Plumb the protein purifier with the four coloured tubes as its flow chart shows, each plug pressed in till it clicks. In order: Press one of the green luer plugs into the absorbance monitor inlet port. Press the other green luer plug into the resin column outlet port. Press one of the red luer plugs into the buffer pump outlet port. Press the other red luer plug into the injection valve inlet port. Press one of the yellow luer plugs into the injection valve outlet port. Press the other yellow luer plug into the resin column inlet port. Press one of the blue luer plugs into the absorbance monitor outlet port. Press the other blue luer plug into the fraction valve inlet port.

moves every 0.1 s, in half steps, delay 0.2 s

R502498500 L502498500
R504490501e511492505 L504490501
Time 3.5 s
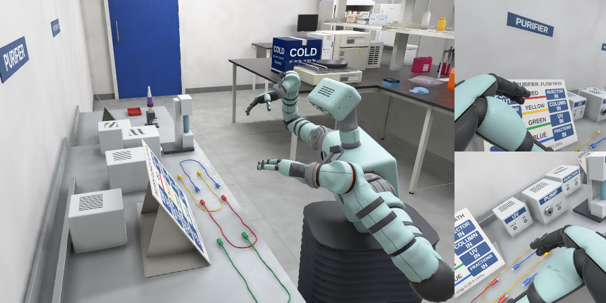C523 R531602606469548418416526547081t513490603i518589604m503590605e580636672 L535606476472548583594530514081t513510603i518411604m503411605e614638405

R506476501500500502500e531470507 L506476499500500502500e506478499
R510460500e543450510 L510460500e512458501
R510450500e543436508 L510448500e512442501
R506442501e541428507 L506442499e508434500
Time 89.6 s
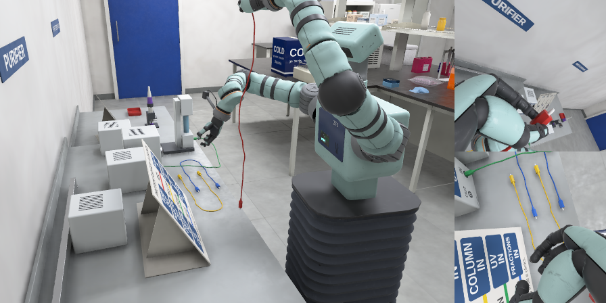C523 R475615547431553451520579558016t514519591i514559591m505536562e517575624 L511500522494504600592462507002t514471604i513450605m506462553e558540431

L457494505506482502500t501486495i502514495
L460494503506484502500t501486495
L478496502504490501500
Lt501488496i502512495
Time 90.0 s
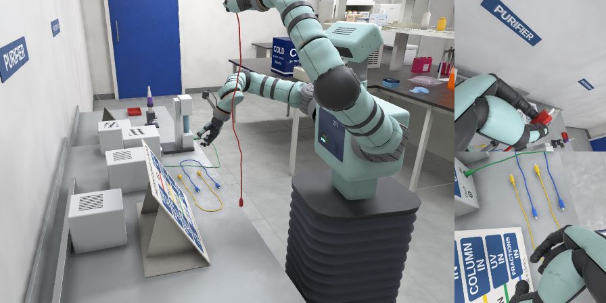C523 R475615547431553451520579558016t514519591i514559591m505536562e517575624 L501499523482501598591462517002t514470604i513450605m506462553e557538435

Lt501493498i501508498
L503496497t501494498i501507498
Lm500500501
hold
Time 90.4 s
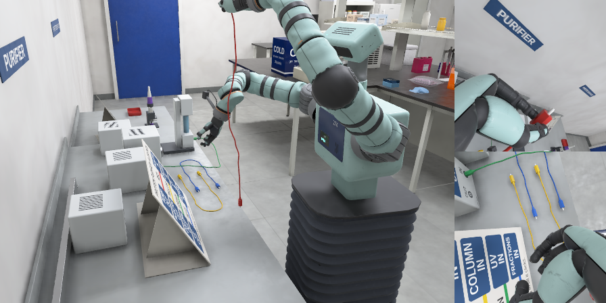C523 R475615547431553451520579558016t514519591i514559591m505536562e517575624 L500499523480500598591462518002t514471604i513450606m506462553e556538435

hold
hold
hold
hold
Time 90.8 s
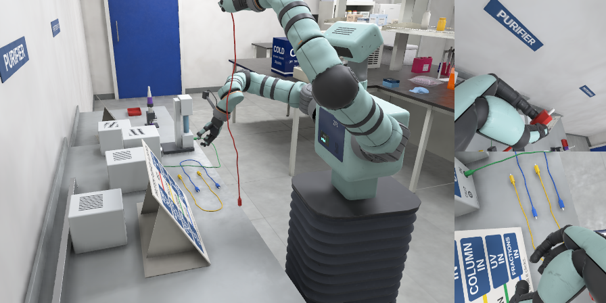C523 R475615547431553451520579558016t514519591i514559591m505536562e517575624 L499499523480500598591462518003t514471604i513450606m506462554e556538435

hold
hold
hold
hold
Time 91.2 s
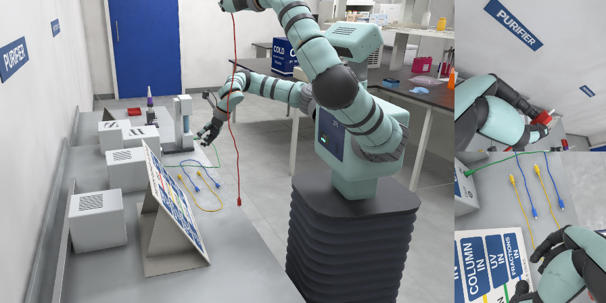C523 R475615547431553451520579558016t514519591i514559591m505536562e517575624 L499499523480500598591462518003t514471604i513450606m506462554e556538435

hold
hold
L494510498499498502500
L483524495
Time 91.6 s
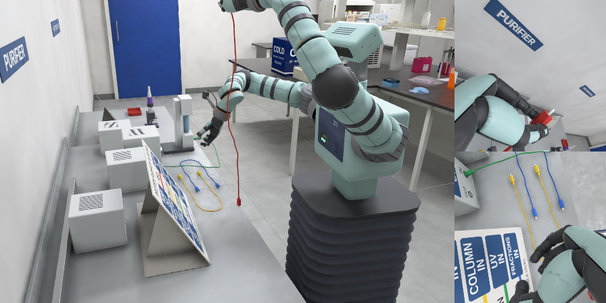C523 R475615547431553451520579558016t514519591i514559591m505536562e517575624 L499499523480500598591462518003t514471604i513450606m506462554e556538435

L472538493497498503500
L467548491495498502500
L468556483495498502500
L477562478495498502500
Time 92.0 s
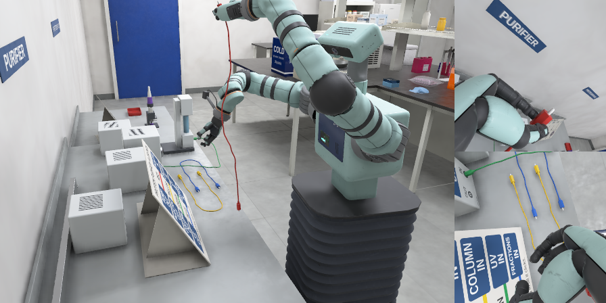C523 R475615547431553451520579558016t514519591i514559591m505536562e517575624 L493507522479502598591464521003t514471604i513450606m506462554e554543433

L494560467493498502500t500493498i501508497
L508558458491498501500t500492498i501510497e524526456
L517554451490500498500t501490497i502511496m500500499
L521550446490500498500t501488496i502512496
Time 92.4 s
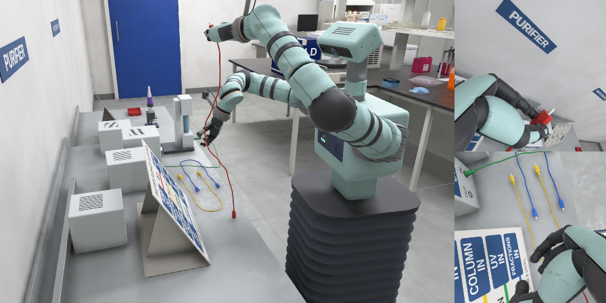C523 R475615547431553451520579558016t514519591i514559591m505536562e517575624 L490522515477506597591467524002t514471604i513450605m506462554e557550425

L522548444489500500500t501486495i502513495
L521548446489500500500t501485495i502514495
L522548449489500500500
L525548452491500501500
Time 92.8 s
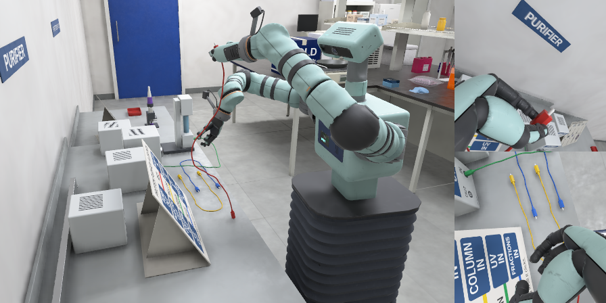C523 R475615547431553451520579558016t514519591i514559591m505536562e517575624 L494532504476513596591468527002t514471604i513451605m506462553e563554417

L528552455492502499500i503515494
L528552455490500498500
L528552457490500498500
L530554458492500499500
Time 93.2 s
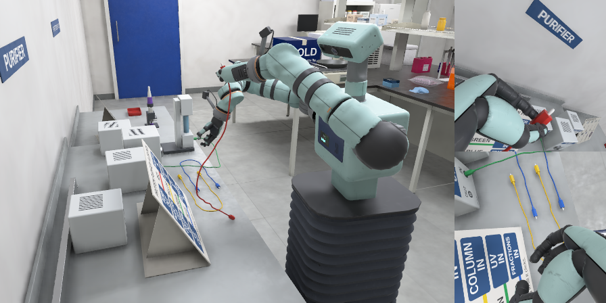C523 R475615547431553451520579558016t514519591i514559591m505536562e517575624 L500546492476520595591470529002t514471604i514451605m506462553e576561406

L530554458492500499500
L531554459492500499500
L531554461491500501500
L529554460491500501500
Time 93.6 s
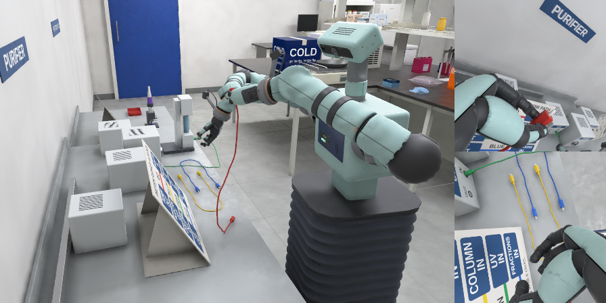C523 R475615547431553451520579558016t514519591i514559591m505536562e517575624 L506559482475525594591472531002t513471604i514451605m506462553e590564401

L529554460492500499500
L528554457490500498500t503486495
L526554456490500498500
L524554456490498498500
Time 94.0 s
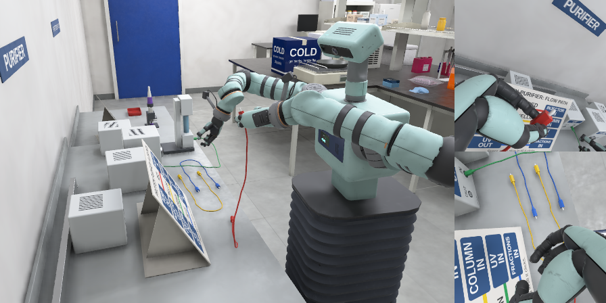C523 R475615547431553451520579558016t514519591i514559591m505536562e517575624 L512571472475531592591474534002t513471604i514451605m506462553e606563400

L522554455490498498500
L520552454489500500500
L518552454489500500500
L518552454490498498500
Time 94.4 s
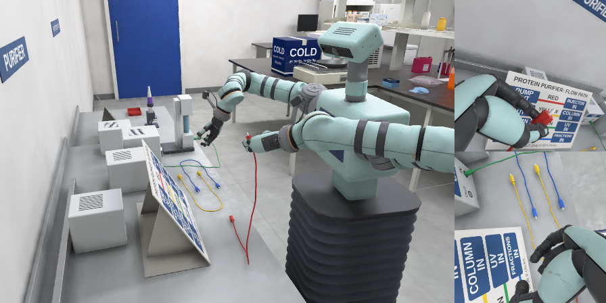C523 R475615547431553451520579558016t514519591i514559591m505536562e517575624 L516584462474538589590476536002t514471604i514451605m506462553e617559402

L517548457492498499500
L517542464491500501500
L514534469491500501500
L512526475494500500500
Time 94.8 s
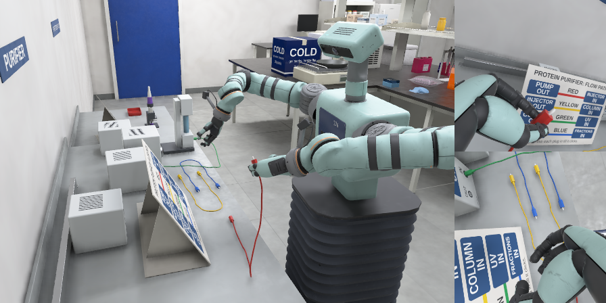C523 R475615547431553451520579558016t514519591i514559591m505536562e517575624 L519596452473543586590479538002t514471604i514451605m506462553e622558404

L507514488496500499500
hold
L504498501t502488496i501512496
Lt502492498i500507498
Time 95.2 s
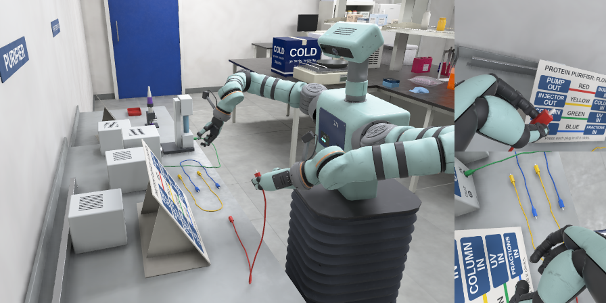C523 R475615547431553451520579558016t514519591i514559591m505536562e517575624 L521600448473546585590479539002t514471604i514451605m506462553e623558404

Lt502494498i500506498
Lt501494498m500500501
hold
hold
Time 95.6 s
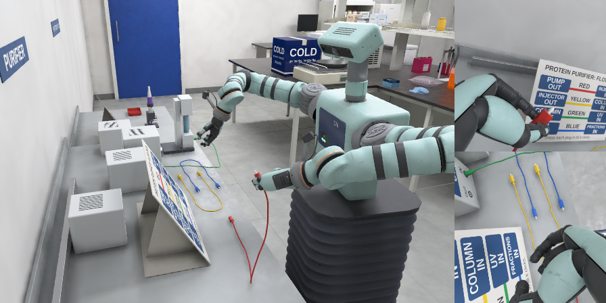C523 R475615547431553451520579558016t514519591i514559591m505536562e517575624 L521600448473546585590479539003t515471604i513450606m506462553e623558404

hold
L501496503
hold
hold
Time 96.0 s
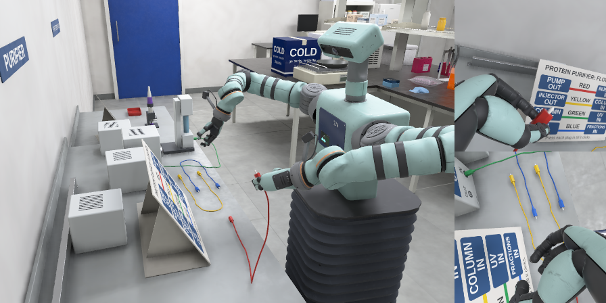C523 R475615547431553451520579558016t514519591i514559591m505536562e517575624 L521600448473546585590479539003t515471604i513450605m506462554e623558404

L500496504 B500501501
L498496510 B500503503
L498498516500502500500 B501505504
L494498521500504500500 B501507506
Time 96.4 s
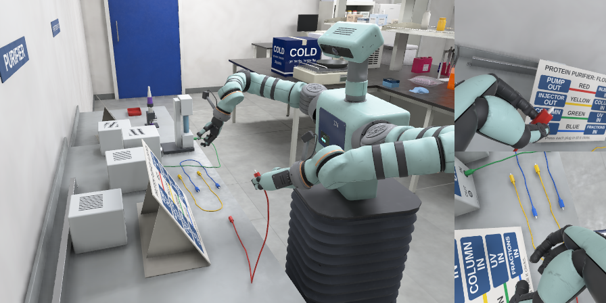C523 R475615546431553451520579558016t514519591i514559591m505536562e516575623 L521600449473546585589479540003t515471604i513450605m506462554e623558404

L490498524500504500500 B501508508
L490498530500504500500t499493498 B501510510
L489498537500504500500 B501512511
L487498540499504502500 B501513512
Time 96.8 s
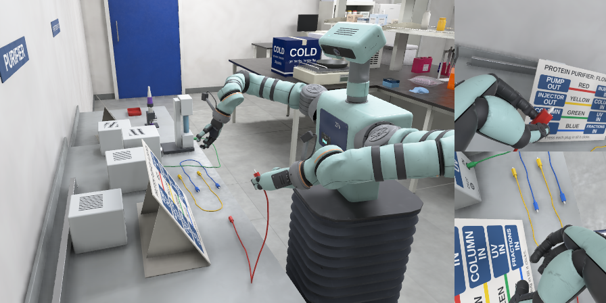C523 R475615539432553449519579558016t514519591i514559591m505536562e514575617 L520600449474546585590479539003t515471604i513450605m506462554e622560399

L487496545499504502500 B501514514
L486496546502506501500 B502515514
L483496547502506501500 B502515514
L482498547500506500500e450524489 B501515515
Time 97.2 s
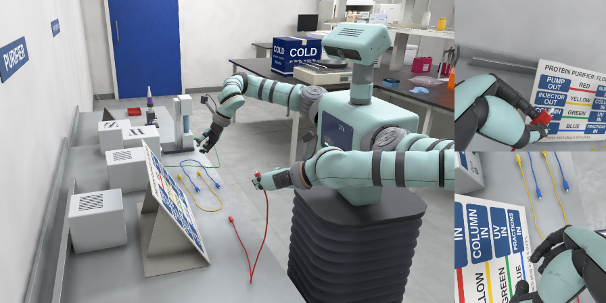C523 R476615528435553446516579559016t514519591i514559591m505536562e512575607 L521600449473546585590479539003t514471604i513450605m506462554e620565390

L482496549 B501516515
L485496551499504502500 B502515515
L486498544500506500500 B502514514
L484496543500506500500 B501514513
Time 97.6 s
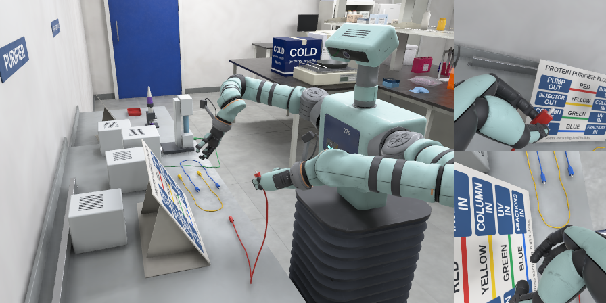C523 R477615515437553443513579560016t514519591i514559591m505536562e509575596 L521600448473546585589480540003t514471604i513450605m506462554e616571381

L487496541500504500500 B501513512
L489496535500504500500 B501511511
L491496532 B501510509
L493498528499502502500 B501508507
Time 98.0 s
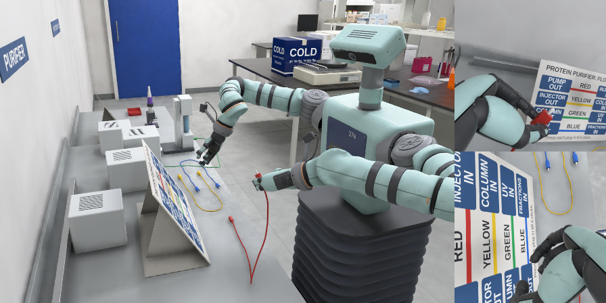C523 R478615504439553441511579560016t514519591i514559591m505536562e507575586 L521600448473546585589479540003t514471604i513450605m506462554e613575375

L494498522 B501506506
L495496516500502500500 B500504504
L498496511
hold
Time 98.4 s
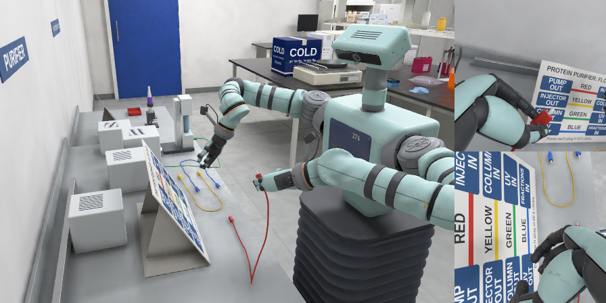C523 R479615499440553440510579560016t514519591i514559591m505536562e507575582 L521600447473546585589480540003t514471604i513450605m506462554e611577373

hold
hold
hold
hold
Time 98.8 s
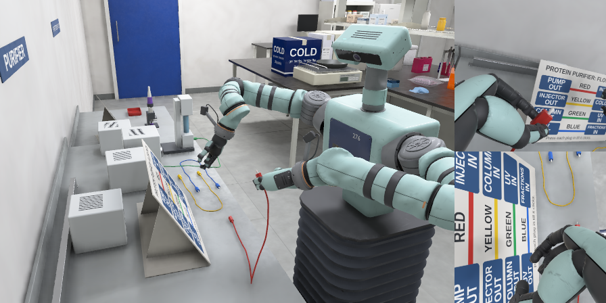C523 R479615499440553440510579560016t514519591i514559591m505536562e507575582 L521600448473546585589480540003t514471604i513450605m506462554e611577373

hold
hold
R503502502500502500500
R505524503503508495500
R508550502506516490500
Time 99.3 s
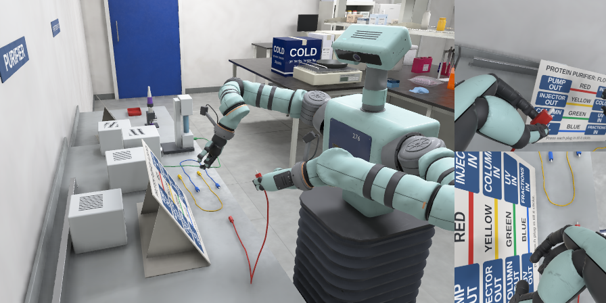C523 R479615499440553440510579560016t514519591i514559591m505536562e507575582 L521600448473546585589479540003t514471604i513450605m506462554e611577373

R511566502509524485500
R514572504512528484500
R516568505514530485500
R518558504516530486500
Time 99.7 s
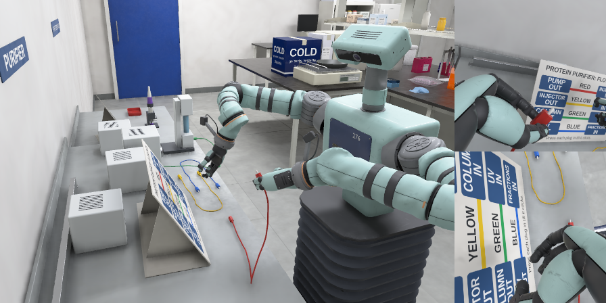C523 R481628500438562452526574562016t514519591i514559591m505536562e504581575 L521600448473546585589479540003t514471604i513450605m506462554e611577373

R522548506519528488500
R524540507521528489500
R524534507522528490500
R524532507522526490500
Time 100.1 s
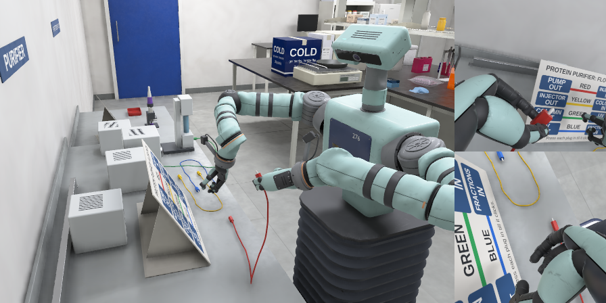C523 R484641502436573475547562563016t514519591i514559591m505536562e503585565 L521600448473546585589479540003t514471604i513450605m506462554e611577373

R523530509523526493500
R522530511523526493500
R523528512524526491500
R525528513524526491500
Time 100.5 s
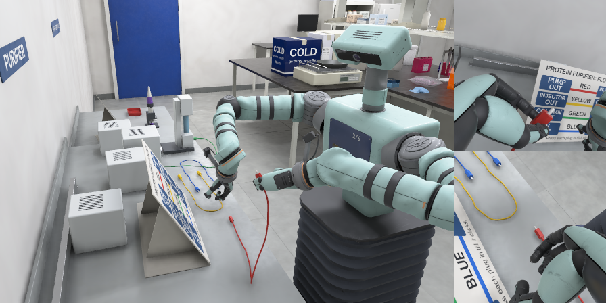C523 R489648504438579498561549562016t514519591i514559591m505536562e502587558 L521600448473546585589479540003t514471604i513450605m506462554e611577373

R525528513524524491500
R527528514523526489500
R528526512522526487500
R529526513522524487500
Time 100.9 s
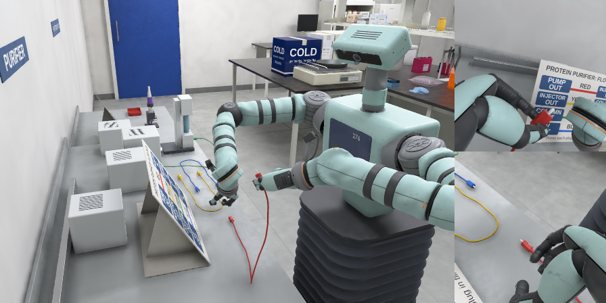C523 R495656507448580528578531555016t514519591i514559591m505536562e503592547 L521600448473546585589479540003t514471604i513450605m506462554e611577373

R529526513522524487500e509520466
R528524512520526486500
R525520508517524487500
R524518507516520489500
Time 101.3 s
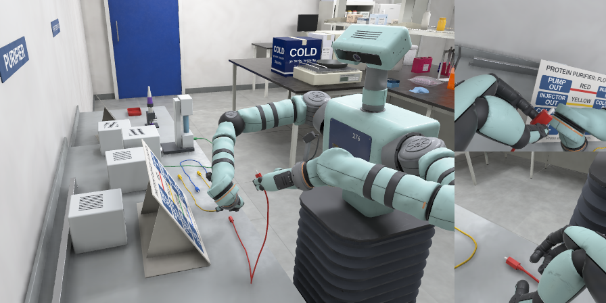C523 R501661510461578548588516544016t514519591i514559591m505536562e505595542 L521600448473546585589479540003t514471604i513450605m506462554e611577373

R521516508513516489500
R516512505510512492500
R510506504505506496500
hold
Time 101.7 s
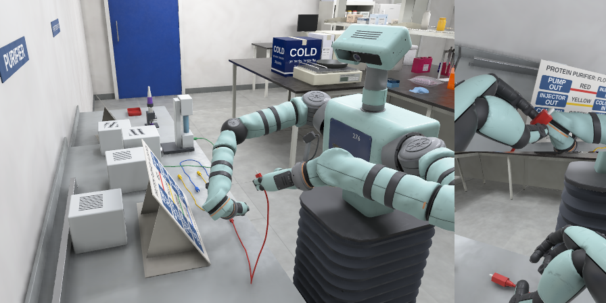C523 R507666512479574564596502529016t514519591i514559591m505536562e507601536 L521600448473546585589479540003t514471604i513450605m506462554e611577373

hold
hold
R497514520
R493530535
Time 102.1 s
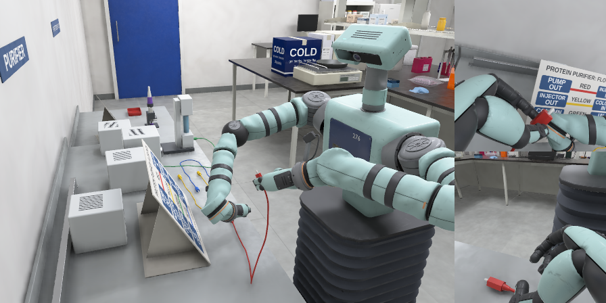C523 R507667512481573566596500528016t514519591i514559591m505536562e507602536 L521600448473546585589480540003t514471604i513450605m506462554e611577373

R491536541500502500500
R492536540
R494532534
R495528527
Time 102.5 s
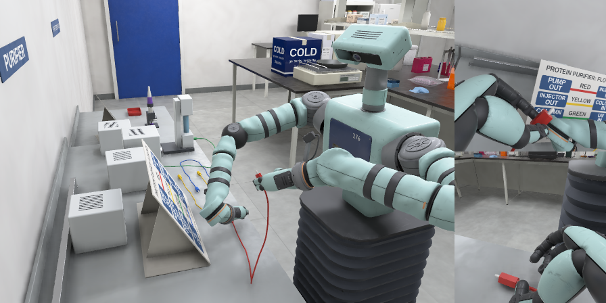C523 R505675520482573566596500527016t514519591i514559591m505536562e507606541 L521600448473546585589479540003t514471604i513450605m506462554e611577373

R497522520
R500516512
R499508506
hold
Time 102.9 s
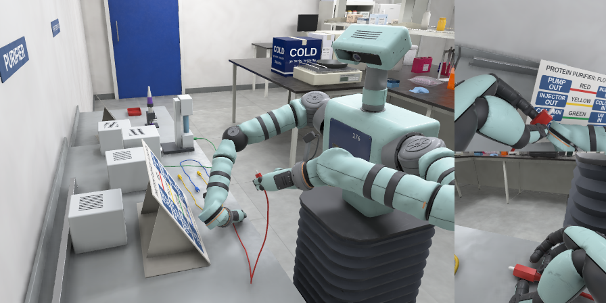C523 R504680524481573566596500527016t514519591i514559591m505536562e508610543 L521600448473546585589479540003t514471604i513450605m506462554e611577373

hold
Rt500503500i500498500
Rt500505500i500495500
hold
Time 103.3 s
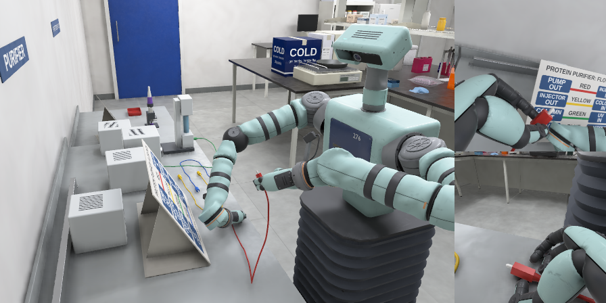C523 R504681524481573566596500527016t514520590i514559591m505536562e508610543 L521600448473546585589480540003t514471604i513450605m506462554e611577373

Ri500496500
Rt500502500i501496500
Rt499497500i500496501
Ri500496501
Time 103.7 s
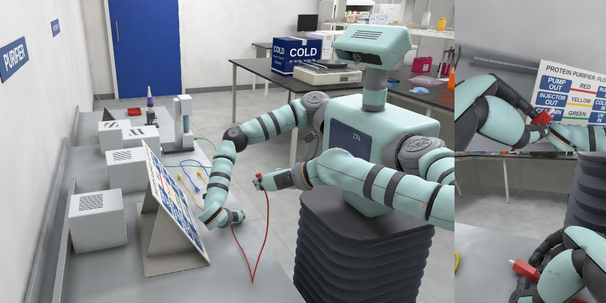C523 R504681524481573566596500527009t515524590i515554591m505536562e508610543 L521600448473546585589479540003t514471604i513450605m506462554e611577373

Ri500496500
Ri501495500
Ri501495500
Ri501495500
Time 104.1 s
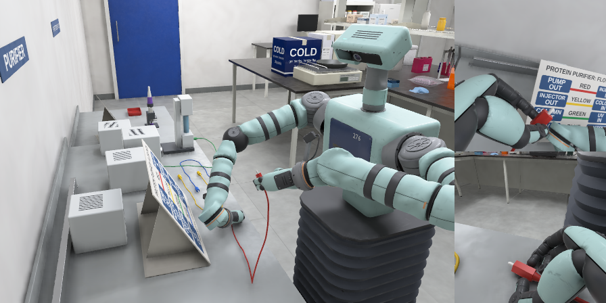C523 R504681524481573566596500527009t514521590i515549592m505536562e508610543 L521600448473546585589480540003t514471604i513450605m506462554e611577373

Ri500495500
Rt500502500i500498499
Rt500506499i500496497m500500498
Rt500510497i501494495m500500497
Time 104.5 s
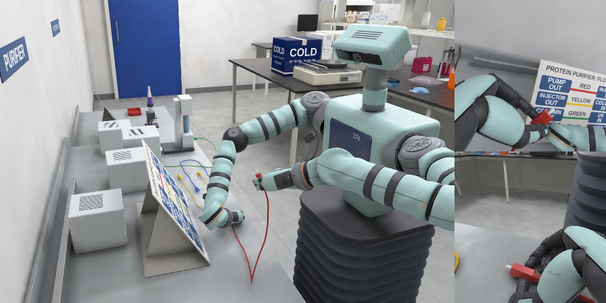C523 R504681524481573566596500527008t514520590i516545592m505536562e508610543 L521600448473546585589480540003t514471604i513450605m506462554e611577373

Rt500508497
R503498502t500508497i502491496m500500497
hold
Rm500500497
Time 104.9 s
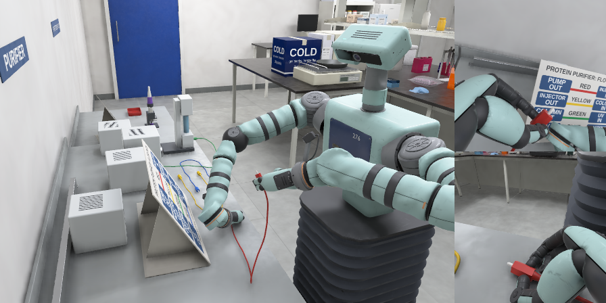C523 R504681524481573566596500527004t515524591i516546591m505537560e508610543 L521600448473546585589479540003t514471604i513450605m506462554e611577373

hold
Rt500509496i502490495m500500497
R504488498
R506470490
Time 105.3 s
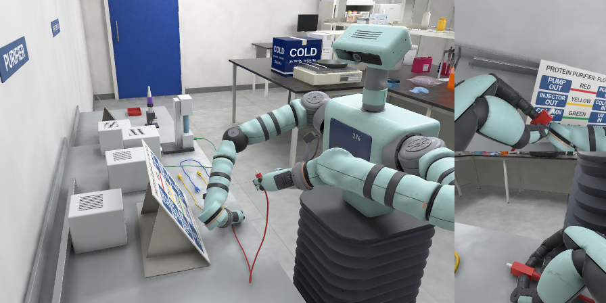C523 R504681524481573566596500527004t515525591i516545592m505537556e508610543 L521600448473546585589479540003t514471604i513450605m506462554e611577373

R504452479496496502500t501506497i502492496m500500498 L495500501499500502500
R500440469489492507500t501504497i501494497m500501498 L485506498498502503500
R494440468482488510500t501504498 L475512494499502506500
R488446469478484513500m500501500 L469514493498502508500
